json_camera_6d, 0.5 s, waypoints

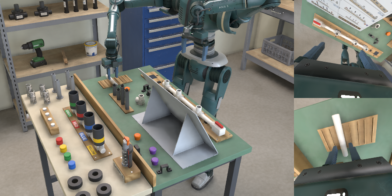R -201 -127 2013, -1 85 53, 88 -25 41, 36. L 217 -204 1589, -1 85 52, -69 -38 61, 110. Base. Camera 997, 1 -85 -52
{"right": {"position": [-0.201, -0.127, 2.013], "rotation": [-0.482, -0.465, 0.742, 0.876, -0.247, 0.414], "gripper": 0.036}, "left": {"position": [0.217, -0.204, 1.589], "rotation": [-0.723, 0.356, -0.592, -0.691, -0.382, 0.614], "gripper": 0.110}, "base": [0.000, 0.000, 0.000]}

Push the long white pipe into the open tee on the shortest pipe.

{"right": {"position": [-0.202, -0.105, 2.026], "rotation": [-0.483, -0.465, 0.742, 0.875, -0.248, 0.415], "gripper": 0.036}, "left": {"position": [0.216, -0.204, 1.589], "rotation": [-0.723, 0.356, -0.592, -0.691, -0.382, 0.614], "gripper": 0.110}, "base": [0.000, 0.000, 0.000]}
